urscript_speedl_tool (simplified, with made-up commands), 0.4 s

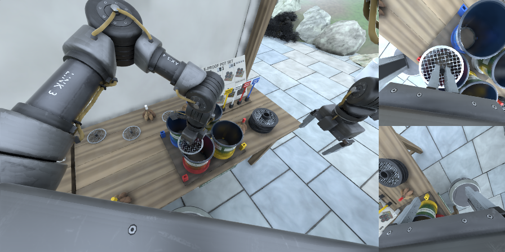R 465 436 273, 0 100 0, 20 0 -98, 110. L 6 512 309, -13 99 8, 53 0 85, 13. Base. Camera 752, 0 80 60, 100 0 0

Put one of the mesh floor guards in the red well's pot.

right: speedl(in_tool([0.000, 0.000, 0.000, 0.00, 0.00, 0.00]), a=5)
right: rq_move(0)
left: speedl(in_tool([-0.057, 0.039, 0.047, 0.00, 0.00, 0.00]), a=5)
left: rq_move(255)
set_base([0.000, 0.000, 0.000])
